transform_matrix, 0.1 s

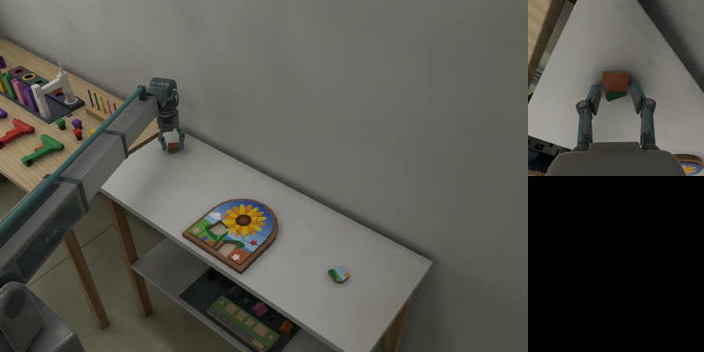R 838 343 23, 0 0 -100, 69 -72 0, 50. Base. Camera -45 -809 1116, 57 48 -66, 63 -78 -2
matrix: 0.721 0.693 -0.001 0.838 0.693 -0.721 -0.001 0.343 -0.001 0.000 -1.000 0.023; gripper: 0.050
base: 0.000 0.000 0.000

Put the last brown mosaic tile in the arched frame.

matrix: 0.721 0.692 -0.001 0.838 0.692 -0.721 -0.001 0.343 -0.001 0.000 -1.000 0.024; gripper: 0.033
